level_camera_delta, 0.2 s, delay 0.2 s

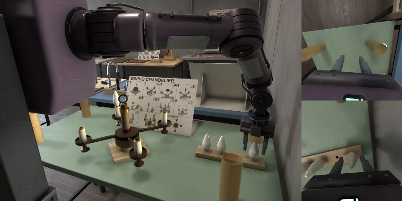R 377 457 677, 0 100 0, 84 0 -55, 53. L -518 289 1143, 0 100 0, 60 0 80, 46. Base. Camera 1308, -2 33 94, 100 5 0

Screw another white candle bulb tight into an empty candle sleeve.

R500524500500500500500 L500500500 B500500500
